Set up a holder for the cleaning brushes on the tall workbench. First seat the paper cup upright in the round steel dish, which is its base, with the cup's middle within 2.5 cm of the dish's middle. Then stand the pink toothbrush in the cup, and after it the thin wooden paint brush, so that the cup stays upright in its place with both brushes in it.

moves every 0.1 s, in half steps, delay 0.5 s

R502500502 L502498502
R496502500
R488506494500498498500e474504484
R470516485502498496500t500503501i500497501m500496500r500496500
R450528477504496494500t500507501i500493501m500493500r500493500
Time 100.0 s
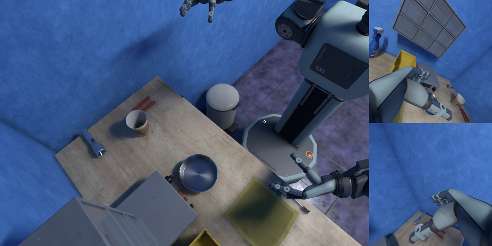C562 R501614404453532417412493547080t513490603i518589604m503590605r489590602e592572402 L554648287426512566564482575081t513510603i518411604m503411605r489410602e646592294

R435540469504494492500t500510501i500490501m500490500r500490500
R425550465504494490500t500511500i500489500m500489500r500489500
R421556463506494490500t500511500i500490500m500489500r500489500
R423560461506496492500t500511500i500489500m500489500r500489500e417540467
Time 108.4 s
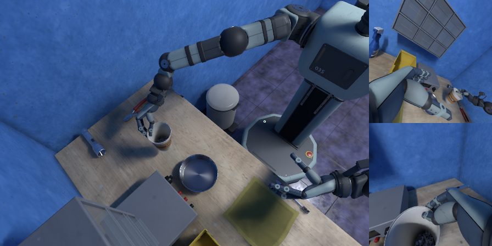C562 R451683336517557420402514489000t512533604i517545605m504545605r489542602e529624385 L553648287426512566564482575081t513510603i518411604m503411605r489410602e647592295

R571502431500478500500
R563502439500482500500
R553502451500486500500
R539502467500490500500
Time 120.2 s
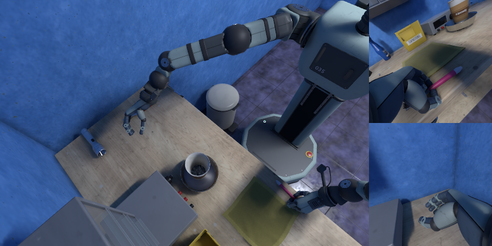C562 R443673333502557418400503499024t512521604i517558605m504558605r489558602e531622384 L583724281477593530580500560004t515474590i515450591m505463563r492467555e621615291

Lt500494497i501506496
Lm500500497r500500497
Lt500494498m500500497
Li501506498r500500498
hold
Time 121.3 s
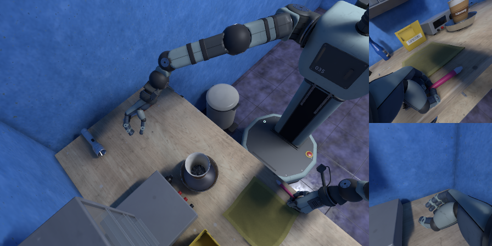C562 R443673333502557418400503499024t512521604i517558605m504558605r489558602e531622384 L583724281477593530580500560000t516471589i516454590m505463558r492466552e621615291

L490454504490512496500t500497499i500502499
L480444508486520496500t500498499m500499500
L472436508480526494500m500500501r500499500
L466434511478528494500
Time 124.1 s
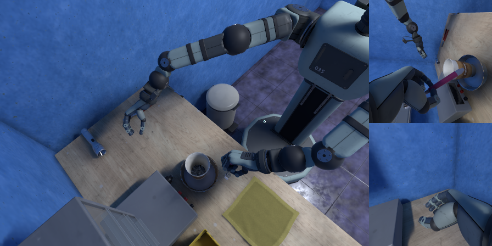C562 R442673333502557418400503499024t512521604i517558605m504558605r489558602e531622384 L520670294454582467579522443001t515472590i516454591m506463555r492464549e610597319

L470496509496512512500t501494497m500500499
L488496504498506508500t501493497i501507497
L500498502t501494498i501506498
Lt501496499i501503499
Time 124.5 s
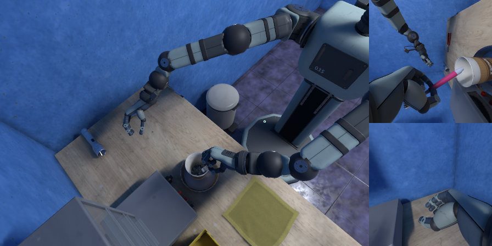C562 R442673333502557418400503499024t512521604i517558605m504558605r489558602e531622384 L500668297433568471559527424001t515471590i516454591m506462554r492464548e604612313

Lt500497499m500500501r500501501
hold
Li500503498m500501502r500501502
hold
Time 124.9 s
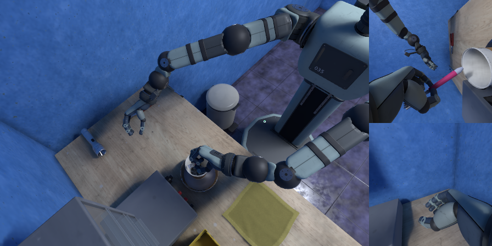C562 R442673333503557418400503499024t512521604i517558605m504558605r489558602e531621384 L492668299425561476549529418000t515471590i516455591m506462553r492463547e600625310

L508498502
hold
L508496502
hold
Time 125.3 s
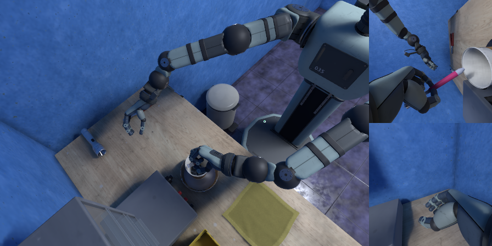C562 R443673333503557418400503499024t512521604i517558605m504558605r489558602e531621384 L492668299424561476549529418001t515472590i516454592m506462553r492464547e600626310

hold
L506508500
L508518500
L510534498
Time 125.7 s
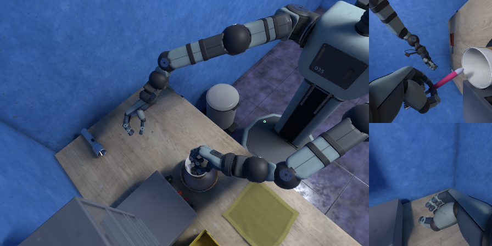C562 R442673333503557418400503499024t512521604i517558605m504558605r489558602e531621384 L492668299424561476549529418000t515472590i516454592m506463555r492465549e600625310

L512548496
L512558498500502500500
L512556498
L510546498
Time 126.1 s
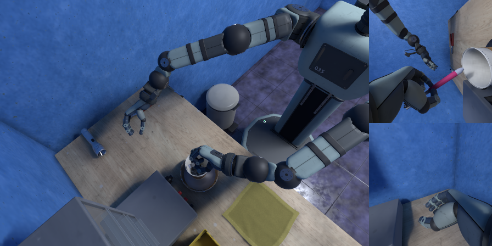C562 R442673333503557418400503499024t512521604i517558605m504558605r489558602e531621384 L492668299424561476549529418000t515472590i516454592m506463555r492465549e600625310

L508532500
L506518502
L506508502t501497499i501502499
L506502502t500499500i500501500
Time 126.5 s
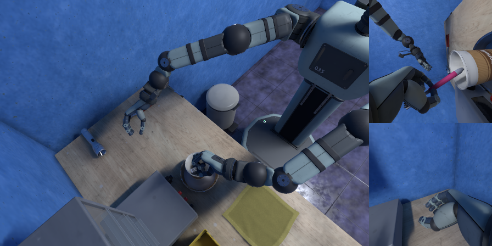C562 R442673333503557418400503499024t512521604i517558605m504558605r489558602e531621384 L493677298424561476549529418000t515472590i516454592m506463555r492465549e600631309

Lt500501500i500499500
hold
Lt500501500
Lt500501500i500499500
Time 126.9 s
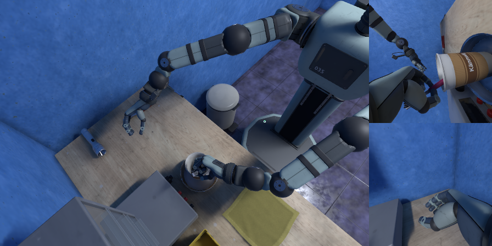C562 R442673333503557418400503499024t512521604i517558605m504558605r489558602e531621384 L494687297424561477549529417000t515472590i516454592m506463555r492465549e599637308

Lt500503500i499497500
Lt500507500i499491500m500500502r500501502
Ri500501500 Lt499505500m500500505r500501504
Rt500496501i500506501m500496498r500499500 Lt499502500m500500505r500501504
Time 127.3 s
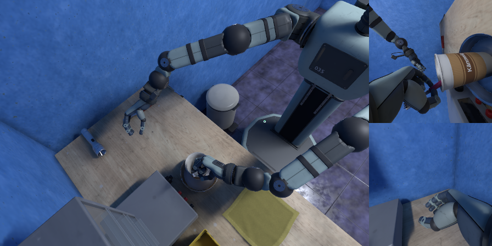C562 R442673333503557418400503499024t512521604i517558605m504558605r489558602e531621384 L494687297424561477549529417002t515473591i516453592m506463555r492465549e599637308

Rt500486502i498516502m500486487r501488494 Lm500500505r500501504
Rt500476500i496525500m501479472r501479479 Lt500499500
Rt500473498i495525497m501483463r502477463 Lr500500502
Rm501493471r500488464
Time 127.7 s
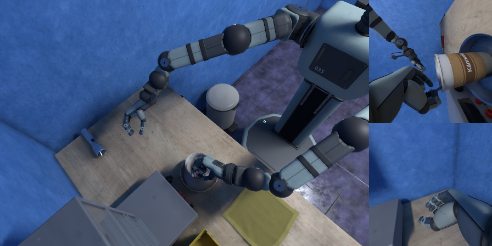C562 R442673333503557418400503499024t512521604i517558605m504558605r489558602e531621384 L494687297424561477549529417007t515476591i515450592m506463555r492465549e599637308

Ri499508498r500497477 Lm500500501
Rm500501494r501499491
Rr501499495
hold
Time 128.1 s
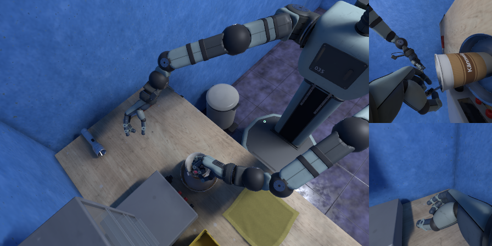C562 R442673333503557418400503499036t512509606i516573607m504544592r491547595e531621384 L494687297424561477549529417012t514478591i515444592m506463561r492466554e599637308

R506498502t500505501i499493502
R506500508504498500500t500508500i499490499 L510494502
R508500518510494502500t500511495i499487494 L516486504t500502500i500498500
R513504534516490502500t500512490i500489489 L524476508t499505500i499495499
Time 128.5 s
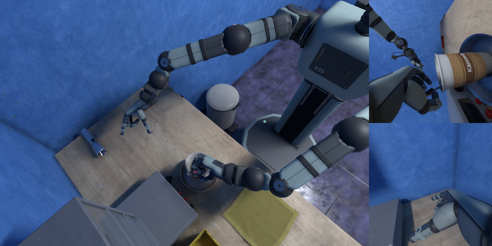C562 R442673333503557418400503499060t512490603i513589604m505537563r491534559e531621384 L494687297424561477549529417012t514478591i515444592m506463562r492466555e599637308

R517508546522486502500t501511487i501490488 L532468511t499507501i499493500
R519512556528482504500t501510490i501491492 L540458507t499505500i499495500
R521516562530480505500t501510494i501490496 L544450501
R521518564532478507500t501511498i501490499 L544440487
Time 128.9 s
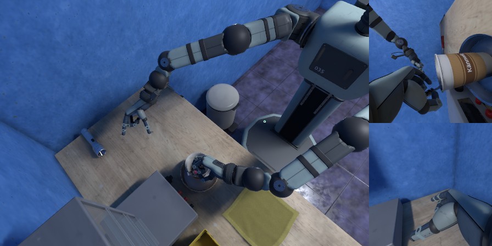C562 R443673334503558419400504499053t512494604i512583605m505537562r492533556e531621384 L494687297424561477549529417012t514478591i515444592m506463562r492466555e599636308

R521520564532478507500t500505500i500495500e490512508 L544428471
R521524564530480507500t500503500i501495500e494514502 L541418457
R523526562530480509500 L541414449
R523526562532478511500 L543416445
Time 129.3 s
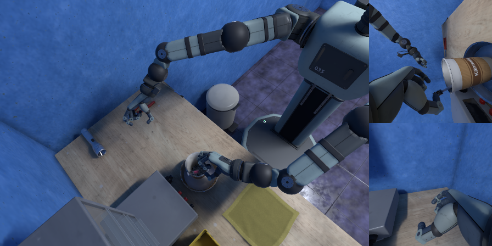C562 R445675342509568427400503491033t513507594i513570594m505537562r492533556e530620386 L499682299424561476549529417019t514483591i514439592m506463562r492466555e601623309

R523524564532478511500t500502500 L543420445
R523526566530480511500t501503500 L541430447
R523530564528480514500t501503500 L537444453
R523530564528478516500t500501499i500497499r500500499 L529464463
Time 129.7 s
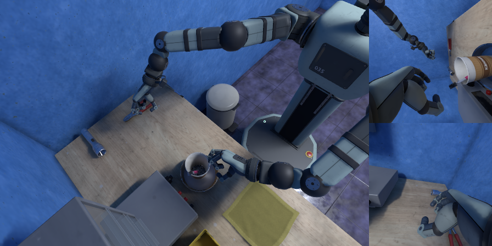C562 R449680356515584447403502476019t514517591i514560592m505537562r492533556e529621387 L508668295424561476549529417021t513484591i513437592m506463562r492466555e607610308

R523530564528478516500t500503499i501495499m501500497r500500497 L520480478
R523532564528480518500t500499500i499500500m501500500r500500499 L510492492
R523532566526480520500t500501501i499502501e506516486
R523532566526480520500i499503501r500500501
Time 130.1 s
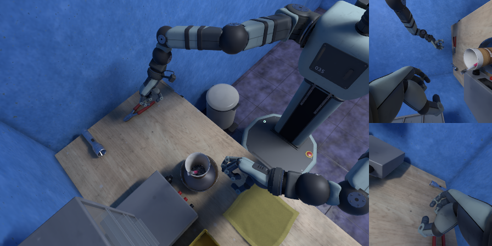C562 R454687373513595473409501459015t514519591i515558591m505537562r492533556e529622385 L517649281424561477549529417021t513484591i513437592m506463562r492466555e616604303

R525534566526478520500
R525536566524478522500
R525538564522480522500
R525544556520484518500
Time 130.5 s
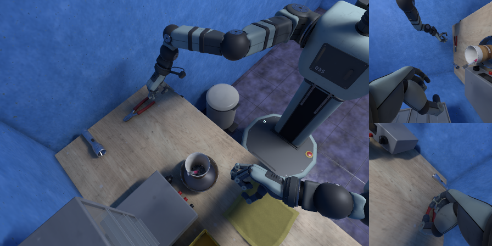C562 R458694387504600495416501446011t514522590i515554591m505537560r492533554e531626382 L521644276424561477549529417021t513484591i513437592m506463562r492466555e619603300

R523548546516486514500
R519550530508492510500
R514548516504496506500
R510536508
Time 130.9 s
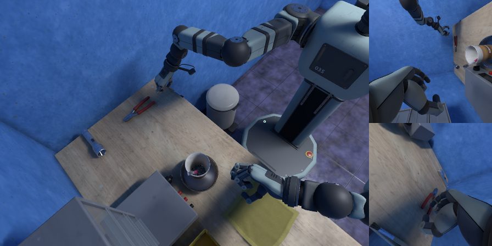C562 R462702402488598513426500433012t514522591i514557592m506537562r492533555e531631379 L521643276424561477549529417021t513484591i513437592m506463562r492466555e619604300

R508522502
R504508500
hold
hold
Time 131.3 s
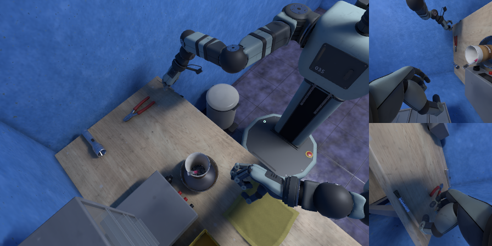C562 R466712412475594522433500426012t514522591i514557592m506537562r492533555e530639379 L521644276424561477549529417021t513484591i513437592m506463562r492466555e619604300

L504498500
hold
hold
R502496498
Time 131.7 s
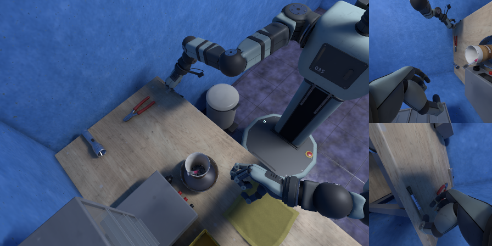C562 R467718413474594523433500425012t514522591i514557592m506537562r492533555e530642380 L521644276424561477549529418021t513484591i513437592m506463562r492466555e619604300

Re502508494
hold
hold
hold
R504502502502500500500
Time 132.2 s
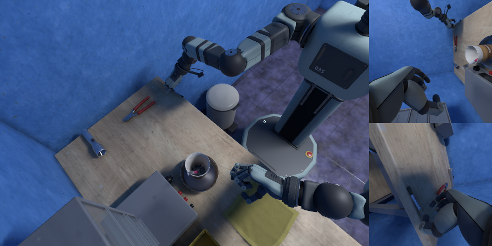C562 R467718413474594523433500426012t514522591i514557592m506537562r492533555e530642380 L521644276424561477549529417021t513484591i513437592m506463562r492466555e619604300

R504506502506498498500
R504510502508498498500
R504512504508500498500
R504514504506500498500
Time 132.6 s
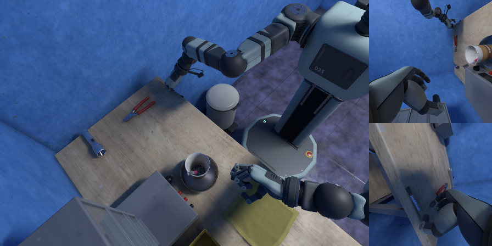C562 R467718413474594523433500425012t514522591i514557592m506537562r492533555e530643379 L521644276424561477549529418021t513484591i513437592m506463562r492466555e619604300

R504514502504498500500
R504510500
R504504500502500500500
hold
